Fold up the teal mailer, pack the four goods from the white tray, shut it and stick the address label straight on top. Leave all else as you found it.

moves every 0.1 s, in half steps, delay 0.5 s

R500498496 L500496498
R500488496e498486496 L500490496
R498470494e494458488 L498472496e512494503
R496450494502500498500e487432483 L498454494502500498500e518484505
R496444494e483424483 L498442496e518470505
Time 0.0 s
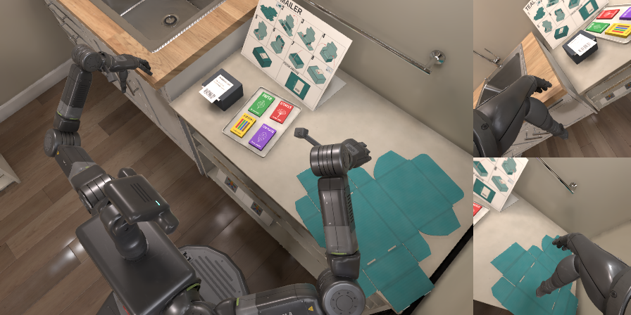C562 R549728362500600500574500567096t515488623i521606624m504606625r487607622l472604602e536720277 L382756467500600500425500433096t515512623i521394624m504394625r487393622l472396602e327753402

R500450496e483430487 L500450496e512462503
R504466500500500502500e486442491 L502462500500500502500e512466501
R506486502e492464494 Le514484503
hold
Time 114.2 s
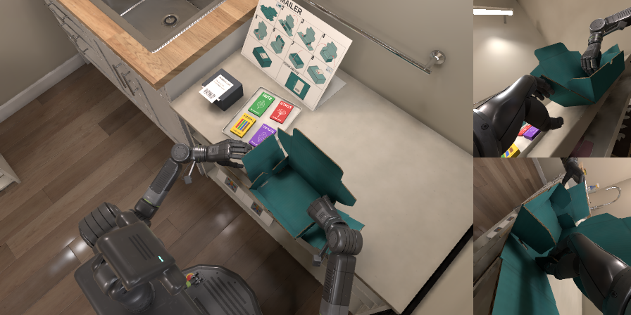C562 R542787346531588535431495572000t517539624i522552625m505551625r488551621l473555609e528770244 L482781390581556483445583511055t515488625i521418626m504418625r488418622l472416609e386793348

Rt503518493m501497499 L535490483513518523500
L527498483517520531500i501497500
Rt501518493i499487494r500499500 L527500483519520535500i501495500
L523498487524520537500i500494500
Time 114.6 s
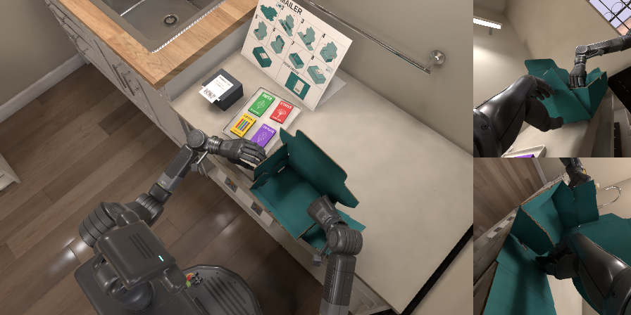C562 R542787346531588535431495572000t517539624i522552625m503550625r488551621l473555609e528770244 L491776385578553466452585521054t515488625i521419626m504418625r488418622l472416609e394790354

L518498491530520541500i500493500
L516498495532520541500
L514502497534520543500i500494500
L506504508536520541500
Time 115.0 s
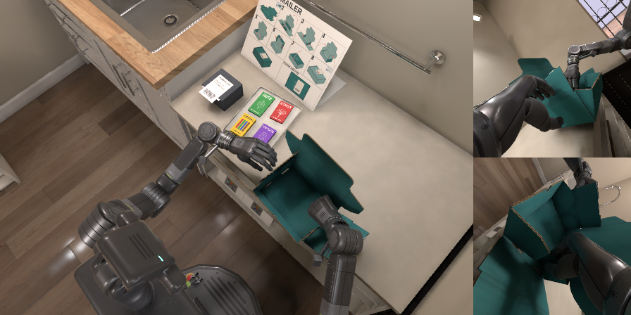C562 R542787346531588535431495572000t518539624i520554625m504548625r488550621l473555609e528770244 L497774382566564461445577533053t515488625i521422625m504418625r488418622l472416609e400785363

Rt500517493i500486494r500499500 L499508516536518539500i499498500
L495514516523512525500i499502501
L494522508511506514500i499504501
L496530502i499507501
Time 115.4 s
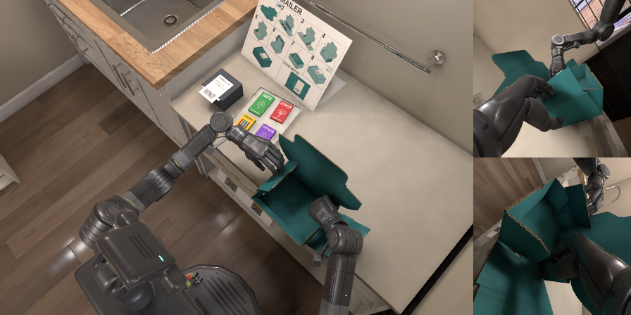C562 R542787346531588535431495572000t517539624i520554625m504548625r488549621l473555609e528770244 L500774381543584466435554553055t515488625i522418625m504418625r488418622l472416609e406776374

Rt499517494m500498499r500499499 L498532500i499510500
L498528500i500513500
Li500514500
Li500515500
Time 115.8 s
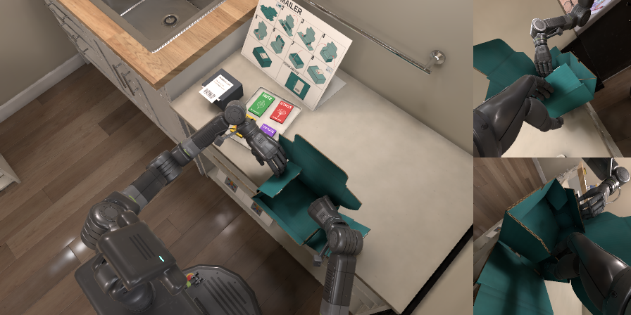C562 R542787346531588535431495572000t517539624i519554625m504548625r488548621l473555609e528770244 L500775383519596481433527569058t515488625i521411625m504418625r488418622l472416609e414765381

Li500516500
Li500517500m499500502
L496518496504498506500i500519500
Rt498517493m501499499 L496508490504494506500i500519499
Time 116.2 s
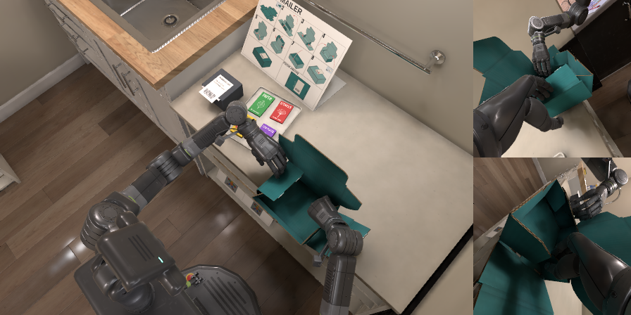C562 R542787346531588535431495572000t516539624i519554625m504549625r488547620l473555609e528770244 L500777384519596481434527570059t515488624i521410625m504418624r488418622l472416609e414765381

L495498484504492506500i500517499
L495488480504492506500
L495480478i500499500m501497501
Rm500497499 L495476480502498502500i500490501
L495474484i500489501m501495501
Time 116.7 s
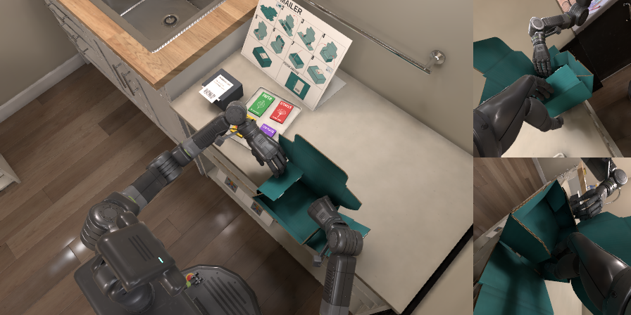C562 R542787346531588535431495572000t516539624i519554625m504549625r488547620l473555609e528770244 L500777384519596481434527570056t515488624i521415625m504419625r488418622l472416609e414766381

L495472488i500492500
L496484490m500497500
L496508492m500498500
Rt497516494m500498499 L496528494
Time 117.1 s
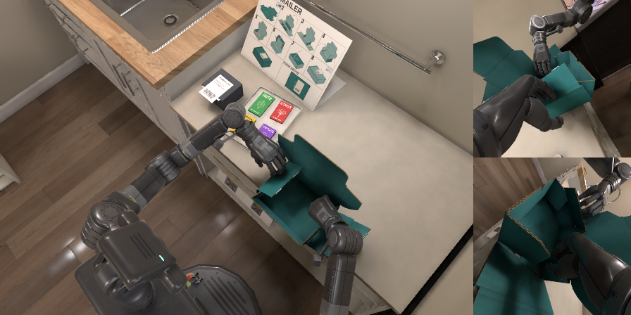C562 R542787346531588535431495572000t516539624i519554625m504549625r488547620l473555609e528770244 L499775381518597483430525567047t515488625i521430625m503421625r488418622l472416609e412766381

L494536494
L498532494m501500500
L504528494m500501500
L510526496
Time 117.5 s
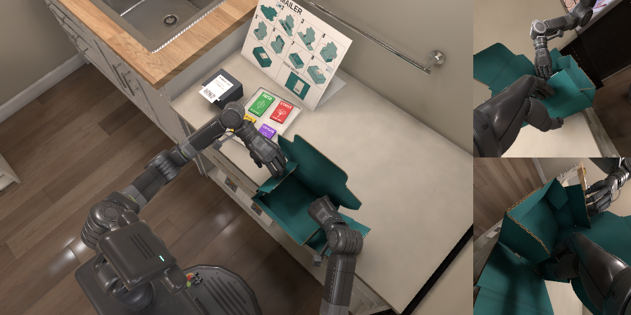C562 R542787346531588535431495572000t516539624i519554625m504549625r488547620l473555609e528770244 L499770379518597484429524567055t515488625i521419625m504417626r488418622l472416609e412766382

L514526495m500503501
L512524497
L510522498i499497501
Rt497517493m500499499 Lm499500501
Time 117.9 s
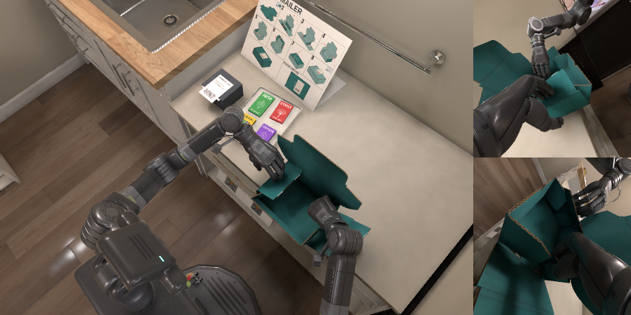C562 R542787346531588535431495572000t516539624i519554625m504549625r488547620l473555609e528770244 L498775378519597483429525566056t515488624i521418625m504415625r488418622l472416609e410768380

hold
Li500498501m498499502
Rt497512496i501489496 Lm498498502
Rt499504499i501496499m500499500 Lm498498502
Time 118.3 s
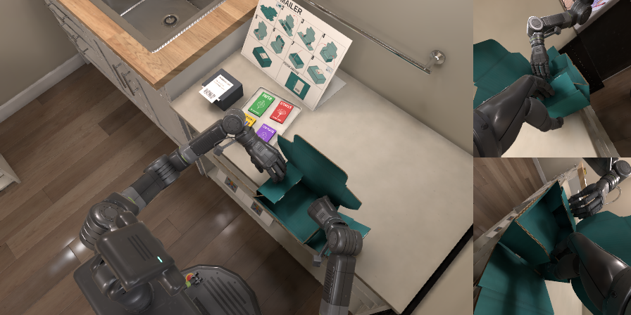C562 R542787346531588535431495572000t515539624i519554625m504549625r488547620l473555609e528770244 L500777377519596482430526567054t515488624i521420625m505418625r488418622l472416609e411769379

Rt500499500i499500500m500501500 Lm498498502
Rt500499500i499501500m500502500r500502500l500502500
Rt500499500i499502500m500503500r500503500l500503500 Li500497500
Rt500499499i500503499m500503500r500503500l500503500
Rt500495499i500506499m500507500r500508501l500506500 Li500498499m498498502
Rt500491499i501508500m500511500r500509500l500508500 Li500501500
Rt500493500i501505500r500510501 Li500502500
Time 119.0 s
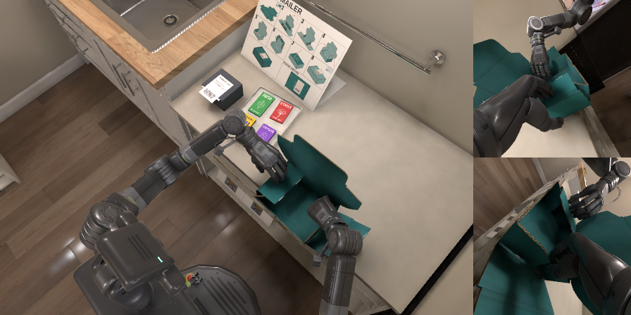C562 R542787346531588535431495572000t515537625i520555626m504550625r488547620l473555609e528770244 L500777377520596482430527567054t515488624i521419626m504419625r488418622l472416609e412769379

Ri502502501r500508501 Lm498497503
Rr500506501
Rm500501500l499501501 Lm499496504
Rt500501500
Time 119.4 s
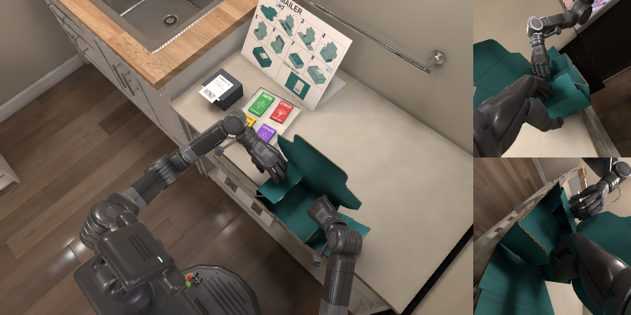C562 R542788346531588535431495572007t515535624i519558625m504554625r488552620l473559609e528770244 L500777377520596482430527567055t515488624i521416626m504419624r488418622l472416609e412769379

hold
Lm498495503
hold
hold
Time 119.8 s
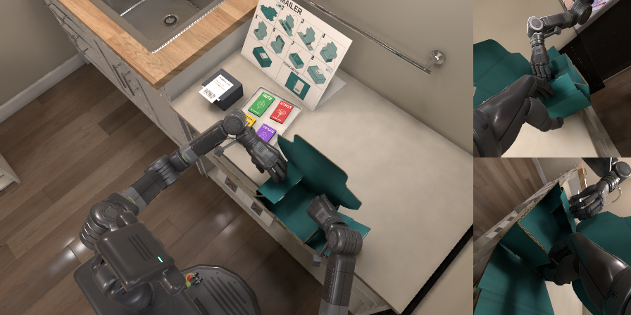C562 R542787346531588535431495572021t515528624i521563626m504563625r488563621l473566609e528770244 L500777377520596482430527567055t515488624i521417626m504419624r488418622l472416609e412769379

Lm498494503
hold
R502502500
hold
Lm498494503
hold
Lm498493503
hold
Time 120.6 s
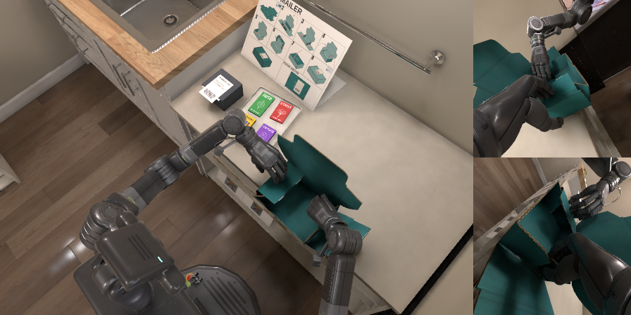C562 R542788346531588535431495572021t515528624i521563626m504564625r488564621l472566610e528770244 L500777377520596482430527567055t515488624i521418626m504419625r488418622l472416609e411769379

R500488498
R496464494
R494442492
R492434490
R474438495504514502500 Lm498494502
R442442502510542504500 Lm498495502
R412448508520564503500t500502500e460544510
R398452510526572503500e439558527 Lm499496502
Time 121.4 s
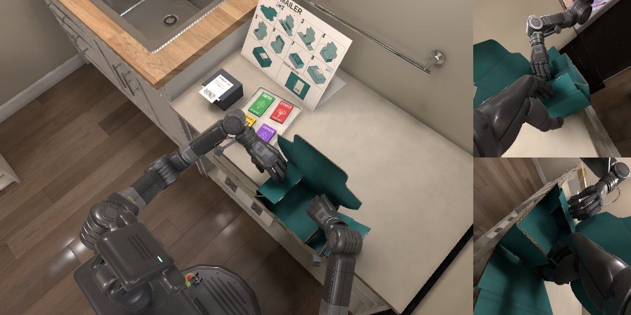C562 R541784346531588535431495572021t515528624i521563626m504564625r488564621l472566610e529769244 L500777377520596482430527567055t515488624i521418626m504419625r488418622l472416609e411769379

R394460506532568503500e420568539
R394468506536562502500e406568546 Lm499497502
R392480503540556502500e405564534
R390488499544550504500e425546519 Lm499498502
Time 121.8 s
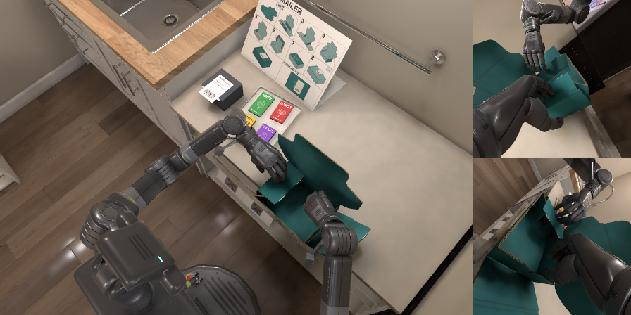C562 R536773345534588534439493579020t515528624i521563626m504564625r488564621l472566610e530768244 L500777377520596482430527567056t515488624i521418626m504416626r488418622l472416609e411769379

R394504494548540506500e430542493
R398522492554532510500e410552466 Lm499499502
R409544490559526514500e395558430 Li500500499m499500501
R427570487561520519500e400550400
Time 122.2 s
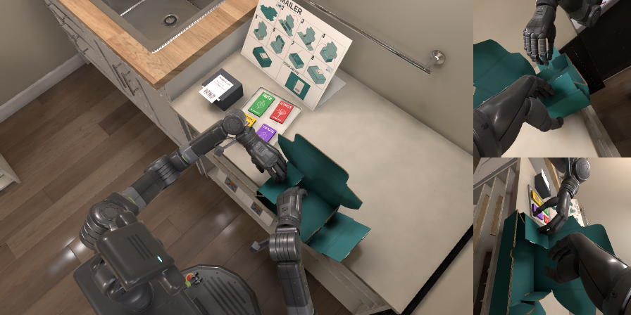C562 R514765347549581533483472594018t516530624i521563626m504564625r488565621l472566610e511783252 L500777377520596482430527567056t515488624i521418626m504416626r488418622l472416609e411769379

R457590486561514523500e425532385
R491602486561510527500e439516384 Lm499501502
R512590490549504524500e446506410 Li500500501
R514556493529500515500e464502449 Lm499501502
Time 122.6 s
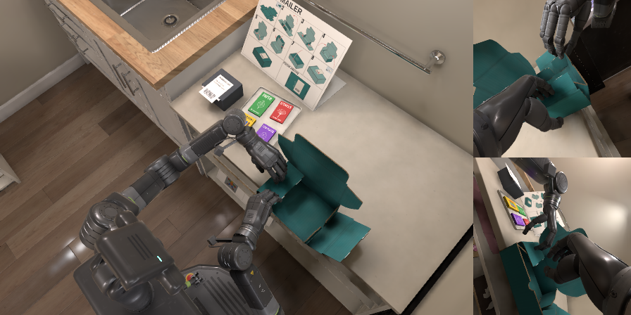C562 R496765346554572543506446584018t516530624i521563626m504564625r488565621l472566610e501790251 L500777377520596482430527567056t515488624i521418626m504416626r488418622l472416609e411769379

R508522498510500506500 Lm500501502
hold
Lm500502502
hold
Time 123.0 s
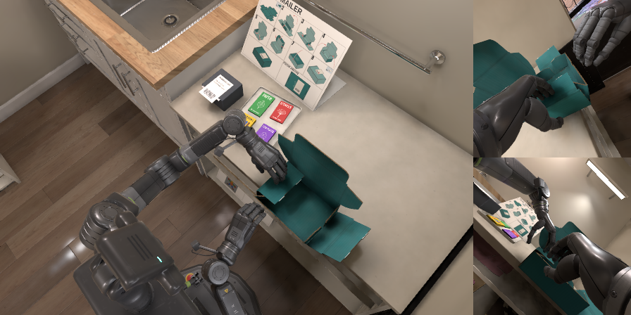C562 R486779345551558563525420554018t516530624i521563626m504564625r488565621l472566610e484797231 L500777377520596483430526567056t515488624i521418625m504416625r488418622l472416609e412769379

hold
Lm500503502
hold
hold
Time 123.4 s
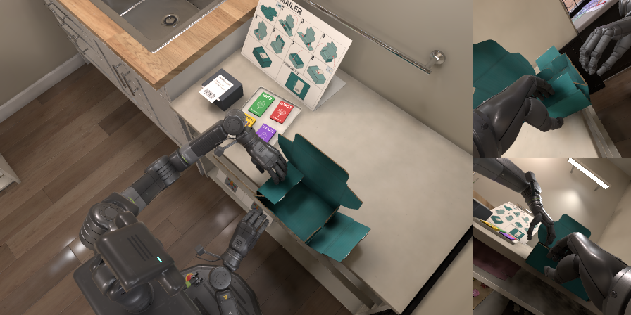C562 R487786344548553570530415543018t516530624i521563626m504564625r488565621l472566610e480797225 L500777377520596483430527566056t515488624i521418626m504416625r488418622l472416609e412769379

R516492511 L502512500m500503501
R527486521 L502508500
R531482523496500502500
R521486517494498504500 Lm499504501
R517488513492500506500
R512490511492500506500 L500506500m499503500
R510492510494500504500 L500500500
L500494500
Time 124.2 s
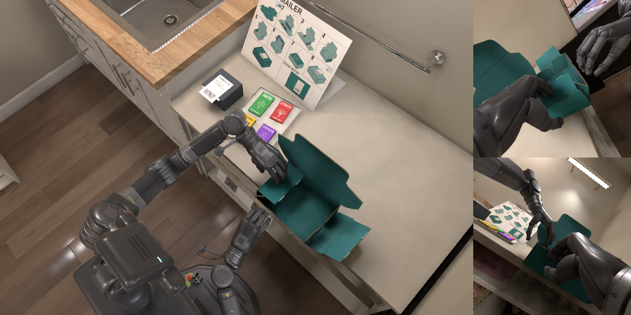C562 R490784346548553570530415544018t516530624i521563626m504564625r488565621l472566610e481797227 L500777377520597483430526566056t515488624i521418626m504417626r488418622l472416609e412769379

Rr500502501 L502488500
R500500498m501502501 L502486498
L500490498m501501499
Rm500500501r499501501
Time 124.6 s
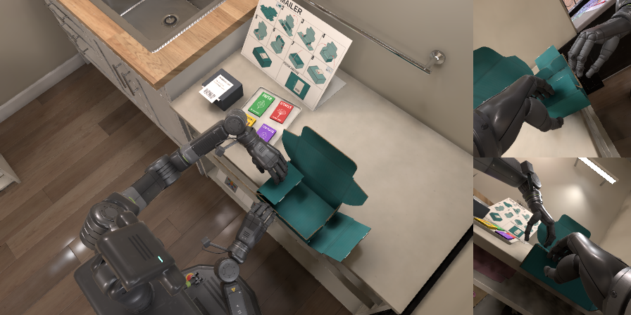C562 R493782349545558567533419548018t516530624i521563626m504563625r488563621l472566610e483797231 L500777377519597483430525567055t515488624i521418626m503418626r488418622l472416609e412769379

Rm499500500 L500498498m501499500
Lm500498500
Rr500501500 Lm500498500
Li500500499
